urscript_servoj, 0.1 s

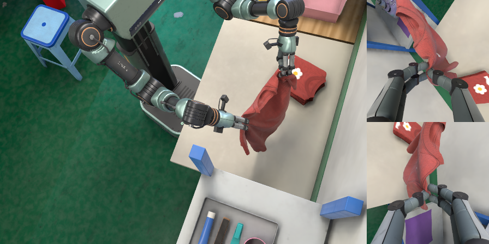R joints 36 -3 98 23 -102 -11, 651 -125 471, 46 42 -78, 77 25 58, 0, tips 0 -4 142, 12 7 144, -12 8 145. L joints 39 2 91 34 -103 -21, 651 125 470, 34 -52 -78, -69 42 -59, 0, tips 0 4 142, 12 -8 145, -12 -6 144. Torso joints 938. Base. Camera 873 -413 1695, -31 13 -94, 76 63 -16
servoj([0.6242, -0.0448, 1.7031, 0.4024, -1.7721, -0.1869]) # right
rq_move(255) # right
set_thumb([0.000, -0.004, 0.142]) # right
set_index([0.012, 0.007, 0.144]) # right
set_middle([-0.012, 0.008, 0.145]) # right
servoj([0.6874, 0.0275, 1.5822, 0.5922, -1.8040, -0.3733]) # left
rq_move(255) # left
set_thumb([0.000, 0.004, 0.142]) # left
set_index([0.012, -0.008, 0.145]) # left
set_middle([-0.012, -0.006, 0.144]) # left
set_torso([0.938])
set_base([0.000, 0.000, 0.0000])

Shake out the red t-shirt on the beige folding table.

servoj([0.4448, -0.0519, 1.8694, 0.3955, -1.7641, -0.2010]) # right
set_thumb([0.000, 0.012, 0.133]) # right
set_index([0.012, -0.006, 0.138]) # right
set_middle([-0.012, -0.007, 0.138]) # right
servoj([0.5107, 0.0293, 1.7593, 0.5957, -1.8019, -0.3674]) # left
rq_move(254) # left
set_thumb([0.000, -0.011, 0.133]) # left
set_index([0.012, 0.008, 0.138]) # left
set_middle([-0.012, 0.007, 0.138]) # left
